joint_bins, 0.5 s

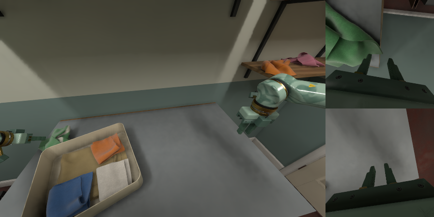R joints 120 64 -119 107 -112 94 11, 453 -355 178, 0 0 -100, -1 -100 0, 26. L joints 55 62 -53 27 129 -59 -38, 510 702 37, 58 -3 -82, -2 100 -5, 46. Torso joints 332. Base. Head 0 40. Camera 153 1 558, 77 0 -64, 0 -100 0

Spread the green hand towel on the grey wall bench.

128 128 128 128 128 128 128 60 133 117 132 106 130 124 114 107 128 128 128 128 128 128
